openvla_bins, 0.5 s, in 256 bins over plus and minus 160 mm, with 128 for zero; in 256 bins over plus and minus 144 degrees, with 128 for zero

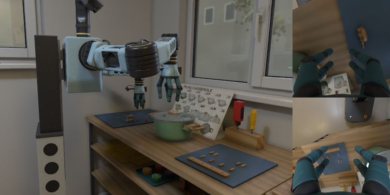R 92 -3 985, -1 99 16, -37 -16 92, 65, tips 19 -41 131, 19 40 131, -19 40 131, -19 -40 131. L -45 54 1553, -1 99 16, -24 -16 96, 37, tips 19 26 131, 19 -27 131, -19 -29 131, -19 28 131. Base. Camera 446, 1 -99 -16

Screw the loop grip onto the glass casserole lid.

128 128 128 128 128 128 148 128 128 128 128 128 128 128 128 128 128 128 128 86 158 175 128 109 125 88 128 132 129 128 123 130 128 124 129 128 131 129 128 128 128
